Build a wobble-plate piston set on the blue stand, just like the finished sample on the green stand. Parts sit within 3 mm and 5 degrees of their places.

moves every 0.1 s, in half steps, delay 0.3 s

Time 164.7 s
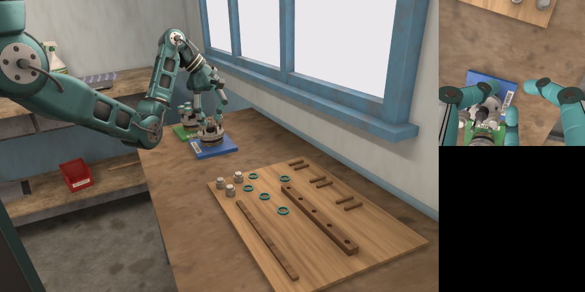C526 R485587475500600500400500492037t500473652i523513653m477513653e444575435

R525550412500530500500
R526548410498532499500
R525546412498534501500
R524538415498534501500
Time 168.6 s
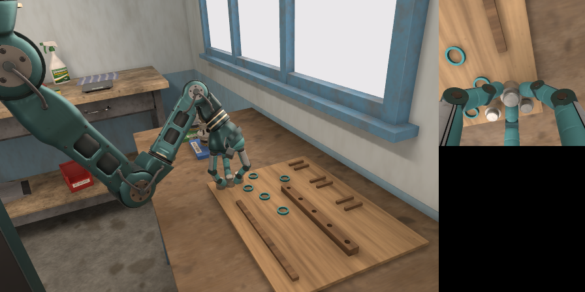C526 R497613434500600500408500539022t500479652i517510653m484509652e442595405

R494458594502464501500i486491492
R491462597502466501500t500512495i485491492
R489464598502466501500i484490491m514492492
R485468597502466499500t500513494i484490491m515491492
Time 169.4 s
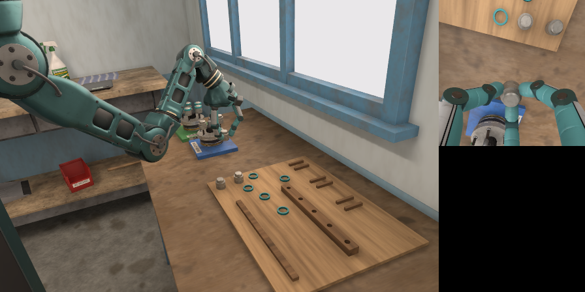C526 R495596472500600500400500490022t500479652i517510652m484509652e448579428

R477484587502472501500
R480496569502478499500
R486508546502486499500i484489491
R493512525502492501500
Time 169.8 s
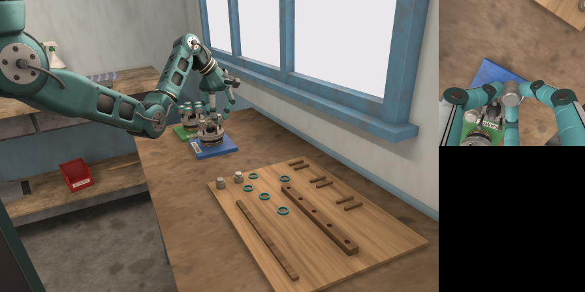C526 R491590494500600499406499466022t500479652i517510652m484509652e447568440

R500506508i484489491
Ri484489491
Ri484489491
Ri484489490
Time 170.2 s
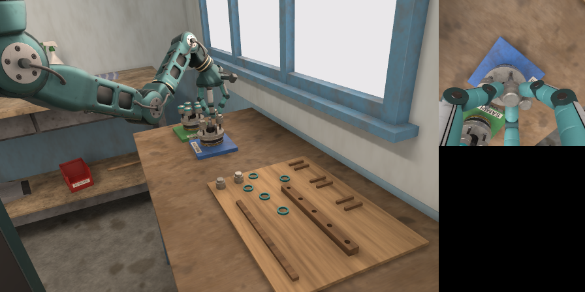C526 R488591505500600499411499455022t500479652i517510652m484509652e446562444

R500500500i484489490
R500502500i484489491
R501510498i484489491
R501518498i484489491
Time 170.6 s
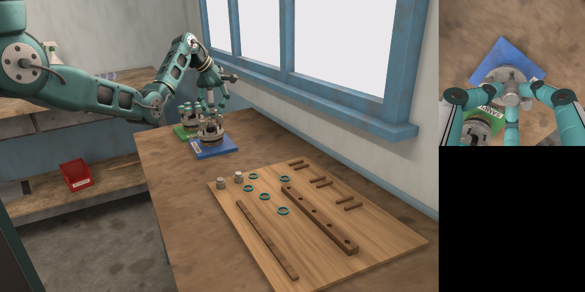C526 R488591505500600500411500455022t500479652i517510652m484509652e446562444

R501522498i484489491
R500520500i484489491
R500518500i484489491
R500518500i484489491
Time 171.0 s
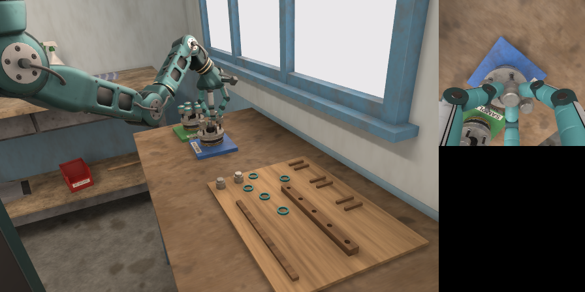C526 R488594505500600500411500455022t500479652i516509652m484509652e446563444

R500518500i484489491
R500516500i484489491
Ri484489491
Ri484489491
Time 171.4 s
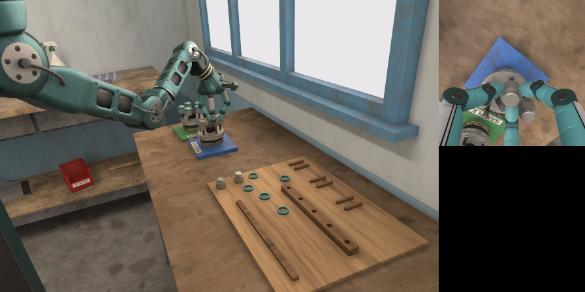C526 R488598505500600500411500455022t500479652i516509652m484509652e445565443

Ri484489491
Ri484489491
Rt500510496i488491494m511493495
R501500498500498500500t500503498i496497498m504498498
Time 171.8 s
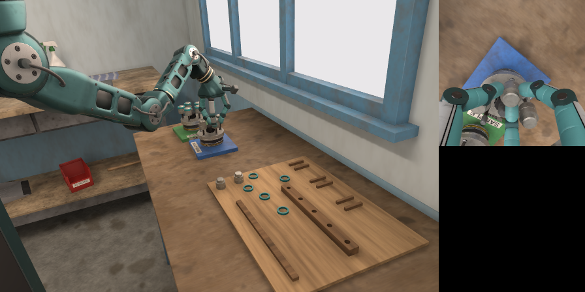C526 R488600505500600500411500455022t500479652i516509652m484509652e445566442

Rt500499500i501500500m499500500
R500500500t500499500
Rt500498500i501501500m499501500
R500498500t500498500i502501500m498501500
R500496500t500495500i505503500m494503500
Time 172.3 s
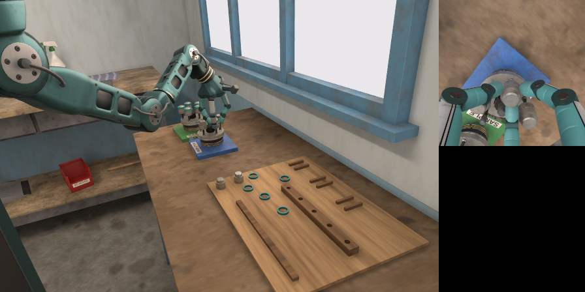C526 R488600505500600500411500454025t500478652i518510653m483510652e445566442

R500486500t500496500
R499474496500502500500t500498500
R502460478500504500500
R504456453500508500500
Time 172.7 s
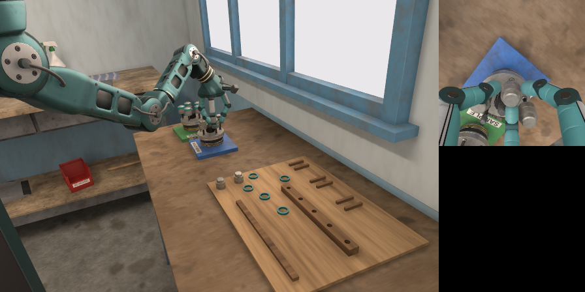C526 R488599505500600500411500454032t500474652i521512653m480512652e445566442

R505478425500512500500
R505506402500516500500
R506526392500518500500
R506536392498520501500
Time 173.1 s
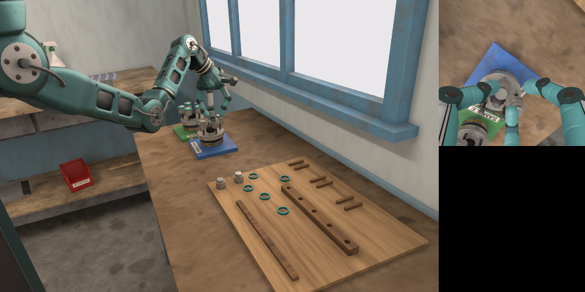C526 R488591498500600500409500458037t500473652i523513653m477513652e446566441

R507542394498520501500
R506546398498520501500
R506546398498522499500
R506544398498522499500
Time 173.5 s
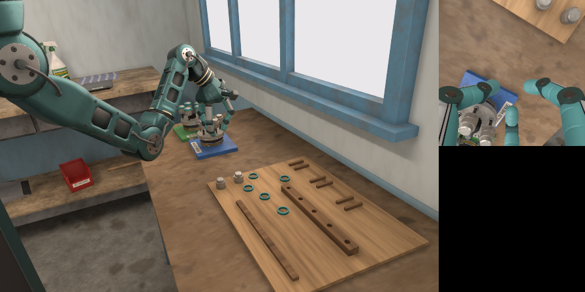C526 R489597475500600501404500471037t500473652i523513653m477513652e445580429

R505540402498522499500
R504534412498520501500
R505526435499516502500
R504520460500510500500
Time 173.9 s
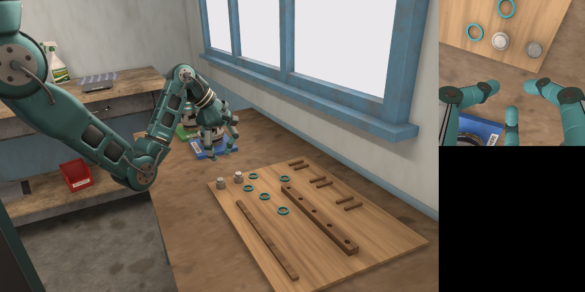C526 R490606453500600501401501487037t500473652i523513653m477513652e441591414

R501512482
R499504496498502499500
hold
hold
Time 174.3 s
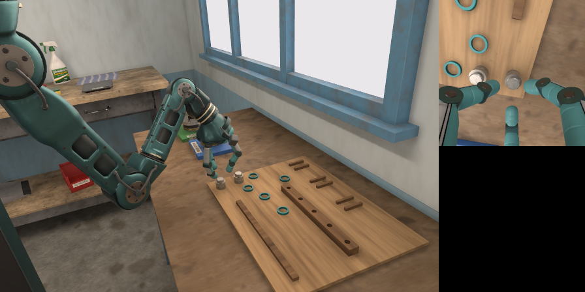C526 R490612441500600501400500497037t500473652i523513653m477513652e438596404

R500518500
R500536500
R500540500
R500534500
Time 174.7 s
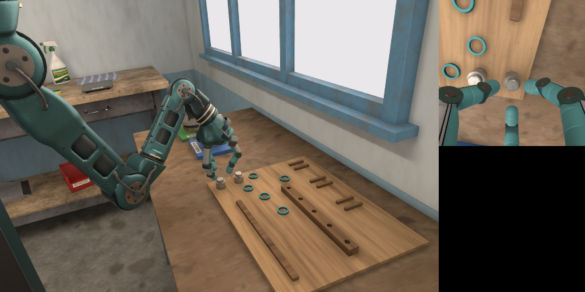C526 R491612441500600500400500498037t500473652i523513653m477513652e438597404

R500522500
hold
hold
hold
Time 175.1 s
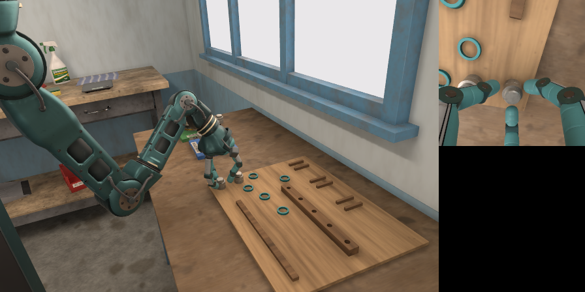C526 R490620440500600500400500498037t500473652i523513653m477513652e435598401

Rt500505500i495497500m504498500
hold
Ri495497499m504498500
Rt500505500i495497499m504497500
Ri495497500m504497500
Rt500502500i498499500m504497500
